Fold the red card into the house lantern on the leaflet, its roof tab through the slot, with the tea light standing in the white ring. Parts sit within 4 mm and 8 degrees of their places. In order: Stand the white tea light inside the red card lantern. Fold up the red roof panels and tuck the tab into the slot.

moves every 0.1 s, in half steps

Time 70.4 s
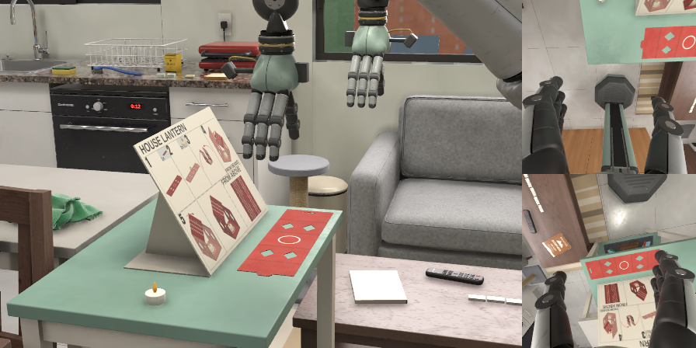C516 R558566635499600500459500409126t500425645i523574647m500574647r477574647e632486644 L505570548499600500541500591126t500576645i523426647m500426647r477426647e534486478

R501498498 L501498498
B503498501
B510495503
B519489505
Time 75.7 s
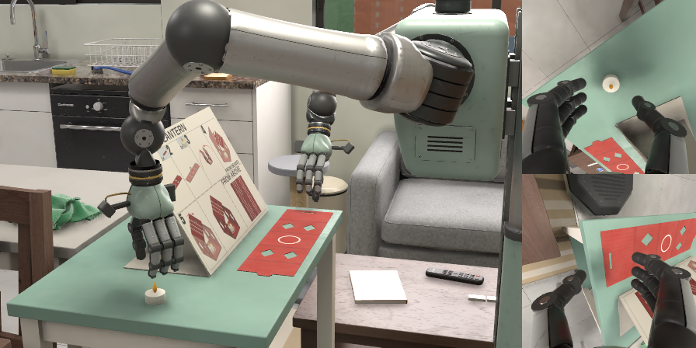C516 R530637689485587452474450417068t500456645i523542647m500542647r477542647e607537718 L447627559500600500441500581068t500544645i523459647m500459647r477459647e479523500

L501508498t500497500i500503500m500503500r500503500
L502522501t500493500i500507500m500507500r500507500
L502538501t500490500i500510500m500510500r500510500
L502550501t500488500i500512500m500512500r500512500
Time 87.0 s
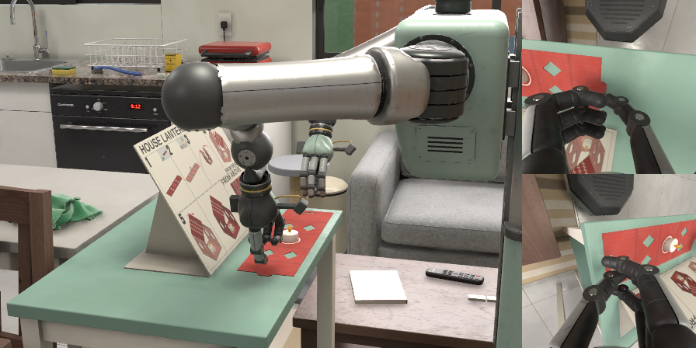C516 R531638689485587452474450417000t500518640i523499632m500527646r477499632e609538718 L498637582507598519471521407000t500500645i523489608m500489608r477489608e477544500

Rt500483503i500511477m500486464r500511477
Rt500494499m500494481
Rt500493500i500505497m500500494r500505497
Rt500495501
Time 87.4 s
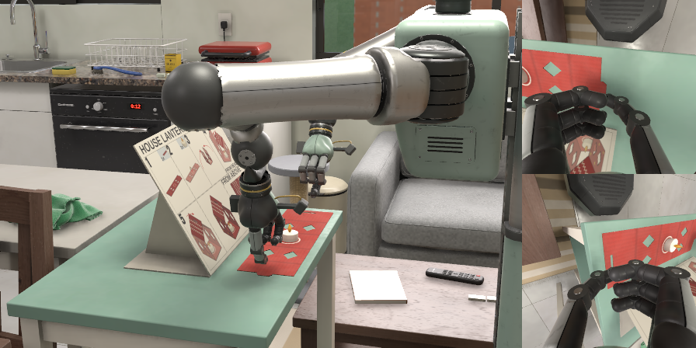C516 R531638689485587452474450417000t500502642i523510609m500513611r477510609e609538718 L498637582507598519471521407000t500500645i523489608m500489608r477489608e477544500

R503502507t500496502i500501499r500501499 L501506498
R505512522m500499499 L498520499
R507522530t500500501 L497532501
R504530527m500499499 L497534501
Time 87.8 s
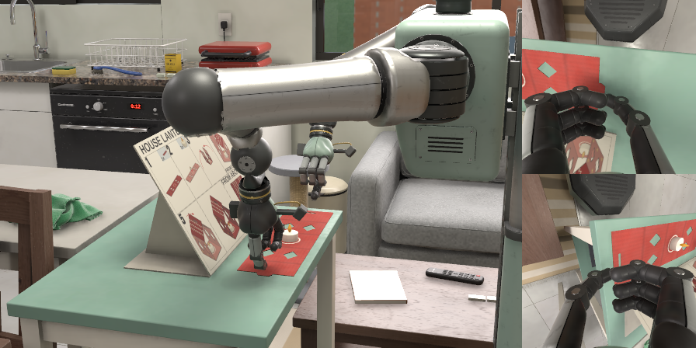C516 R532641693485587452474450417000t500498644i523511608m500513609r477511608e607537718 L497641583507598519471520407000t500500645i523489608m500489608r477489608e476546501

R505530515 L500528500
R504520505t500501501m500499499 L501518498
R503508499 L502508497
hold
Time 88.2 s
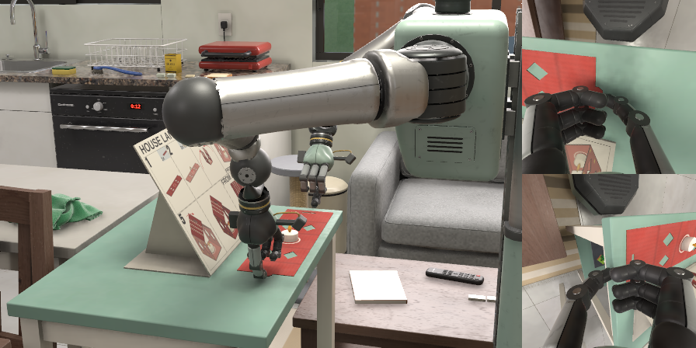C516 R532646696485587452474450417000t500499645i523511608m500512608r477511608e604537718 L497645583507598520471521407000t500499645i523489608m500489608r477489608e476549501

R501500498t500501500m500499500
hold
Lt500502501
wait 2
R501496498
Lt500503501
hold
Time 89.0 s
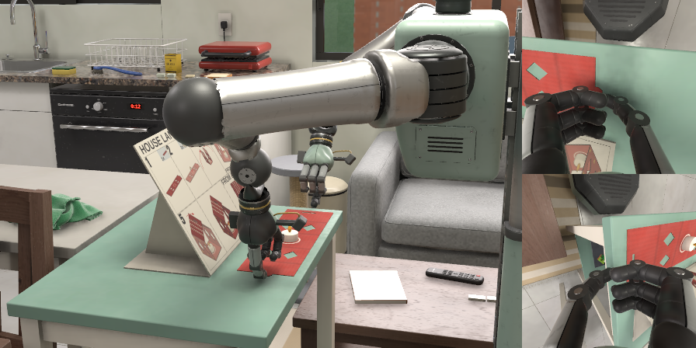C516 R532646696485587452474450417000t500500645i523511608m500511608r477511608e604537718 L497646583506598520471521407000t500499644i523489608m500489608r477489608e476549501

hold
L502500504t500503502
L505500510
L507500514
L507502514
